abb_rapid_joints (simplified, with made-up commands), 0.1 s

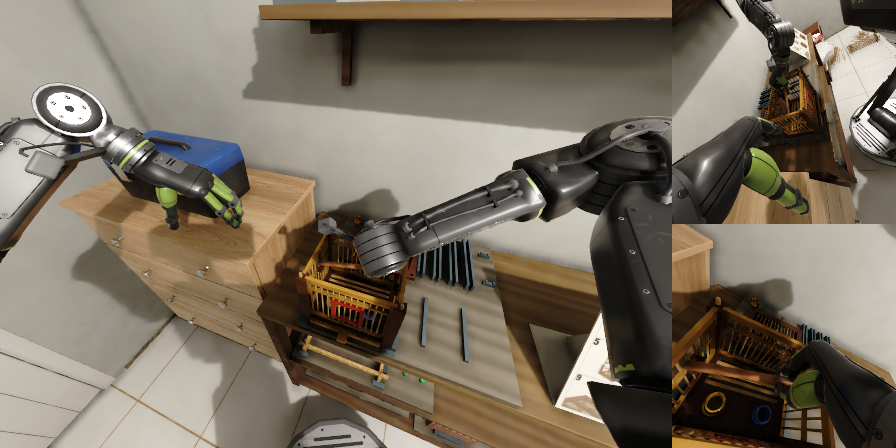R joints 111 28 -117 128 64 -86 138, 421 -112 988, 4 10 -99, 82 -57 -2, 0, tips 15 41 124, 24 50 126, 6 50 125, -10 43 56, -22 42 51. L joints 80 52 -51 92 113 -96 -44, 452 226 1134, 0 0 -100, -1 100 0, 96, tips 15 12 123, 21 -106 124, 4 -106 125, -13 -107 122, -28 -104 102. Torso joints 449. Base. Camera 107 -5 1425, 74 -5 -67, -7 -100 0
T_ROB_R: MoveAbsJ [111.1,28.2,-117.4,127.5,64.0,-86.2,138.2], v10, fine, tool0;
T_ROB_R: g_MoveTo 0.0;
T_ROB_R: Set_thumb [14.9,41.2,123.9];
T_ROB_R: Set_index [23.7,50.5,125.6];
T_ROB_R: Set_middle [6.0,49.6,124.7];
T_ROB_R: Set_ring [-9.8,42.8,55.9];
T_ROB_R: Set_little [-21.9,41.7,50.5];
T_ROB_L: MoveAbsJ [79.8,52.1,-51.1,91.6,112.7,-96.1,-44.1], v10, fine, tool0;
T_ROB_L: g_MoveTo 96.0;
T_ROB_L: Set_thumb [15.1,12.0,123.1];
T_ROB_L: Set_index [21.1,-105.7,124.2];
T_ROB_L: Set_middle [4.0,-106.2,125.3];
T_ROB_L: Set_ring [-12.5,-106.9,121.5];
T_ROB_L: Set_little [-28.1,-104.4,102.2];
Set_torso [449.4];
Set_base [0.0,0.0,0.0];

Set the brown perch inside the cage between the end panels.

T_ROB_R: MoveAbsJ [109.1,27.4,-117.4,127.1,63.3,-87.4,143.3], v80, fine, tool0;
T_ROB_R: Set_thumb [16.7,49.1,121.8];
T_ROB_R: Set_index [22.0,44.6,123.4];
T_ROB_R: Set_middle [5.6,47.6,123.4];
T_ROB_R: Set_ring [-9.9,43.0,55.8];
T_ROB_R: Set_little [-21.6,41.7,50.5];
Set_base [-0.2,0.0,0.0];
